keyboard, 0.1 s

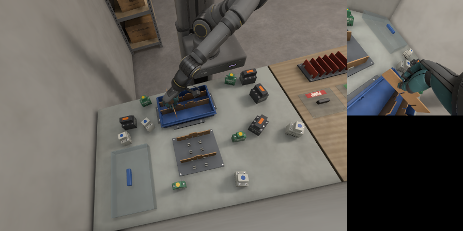R -114 646 391, 0 100 0, -95 0 -32, 0, tips 13 33 104, 18 44 105, 3 44 105. Base. Camera 773, -15 87 46, 99 17 0

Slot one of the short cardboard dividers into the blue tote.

> a2 f8 w2 e1
